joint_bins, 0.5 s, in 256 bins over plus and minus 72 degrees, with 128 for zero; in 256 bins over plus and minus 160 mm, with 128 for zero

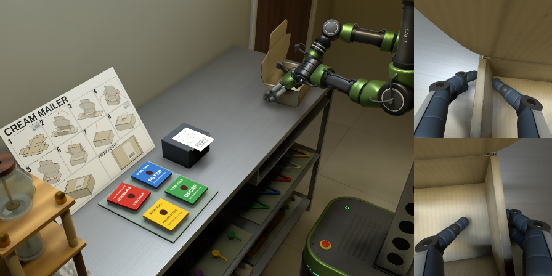R joints -10 -11 103 35 -70 80, 474 -107 24, 42 -5 -91, 8 -99 9, 47, tips 0 -33 146, 12 31 146, -12 31 146. L joints -18 -15 101 36 -38 81, 501 86 31, 67 9 -74, 13 -99 0, 30, tips 0 23 146, 12 -16 147, -12 -32 147. Torso joints 740. Base. Camera -122 1429 891, 46 -66 -59, -82 -57 0

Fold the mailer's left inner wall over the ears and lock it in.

128 128 128 128 128 128 105 128 128 128 128 128 128 128 128 128 127 127 127 129 133 123 0 128 104 115 128 144 120 128 149 122 128 128 128 128
